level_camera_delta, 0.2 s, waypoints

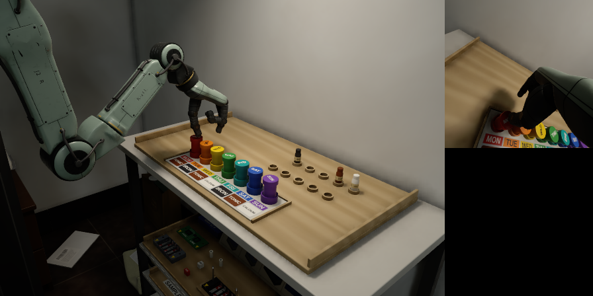R -40 428 1040, -1 100 0, 90 1 43, 28, tips 19 23 149, 20 89 150, 8 52 88, -13 48 79. Base. Camera 528, 0 43 91, 100 0 0

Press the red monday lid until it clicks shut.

R499516499500500500499t500500500i500499500m500500501r500500500 B500500500
